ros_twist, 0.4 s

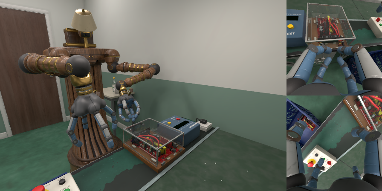R 890 -342 190, 7 10 -99, 100 0 7, 195, tips 0 -118 175, 85 0 179, 0 122 172, -70 0 179. L 737 -38 121, 75 -25 -62, 32 -68 66, 35, tips 0 28 178, 26 0 176, 1 -27 176, -26 0 177. Camera 1422 -555 500, -72 65 -26, 67 74 -2

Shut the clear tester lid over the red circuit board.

right_twist: {linear: {x: 0.002, y: 0.001, z: -0.001}, angular: {x: 0.00, y: 0.00, z: 0.00}}
right_gripper: {position: 0.195}
right_thumb: {thumb_x: 0.000, thumb_y: 0.000, thumb_z: 0.000}
right_index: {index_x: 0.000, index_y: 0.000, index_z: 0.000}
right_middle: {middle_x: 0.000, middle_y: 0.000, middle_z: 0.000}
right_ring: {ring_x: 0.000, ring_y: 0.000, ring_z: 0.000}
left_twist: {linear: {x: -0.016, y: 0.043, z: 0.171}, angular: {x: -0.01, y: 0.55, z: 0.00}}
left_gripper: {position: 0.041}
left_thumb: {thumb_x: 0.000, thumb_y: 0.000, thumb_z: 0.000}
left_index: {index_x: 0.000, index_y: 0.001, index_z: 0.002}
left_middle: {middle_x: -0.002, middle_y: 0.005, middle_z: 0.002}
left_ring: {ring_x: -0.002, ring_y: -0.002, ring_z: 0.002}
